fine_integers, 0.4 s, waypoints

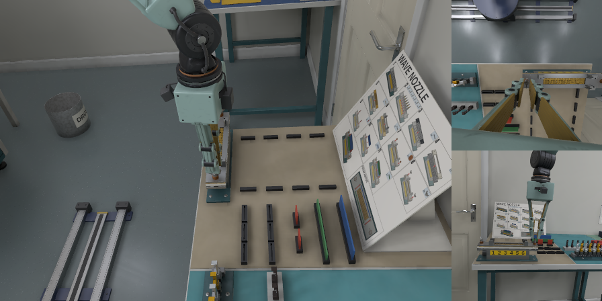R 755 317 134, 0 1 -100, 14 99 1, 16. Camera 868 -335 766, -9 73 -67, 100 4 -9
75522,31693,13423,-2158,-31304,-145,1578

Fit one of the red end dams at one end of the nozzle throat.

82306,28877,14547,5382,-30878,-122,1600
